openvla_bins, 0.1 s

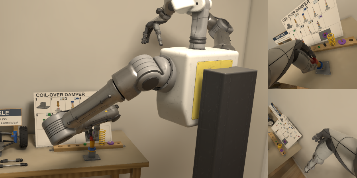R 93 -245 1869, -6 98 21, -65 -20 74, 104, tips 9 -10 133, 25 112 135, 7 113 135, -11 113 131. L -207 236 1775, -1 97 25, 68 18 -71, 20, tips 15 -31 134, 26 -67 136, 7 -67 135, -11 -47 60. Base. Camera 734, 6 -98 -21

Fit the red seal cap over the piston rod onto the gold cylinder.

128 128 127 128 128 128 255 128 128 128 128 128 128 128 128 128 128 128 128 128 128 127 124 169 138 12 128 128 128 128 128 128 128 128 128 128 128 128 128 128 128
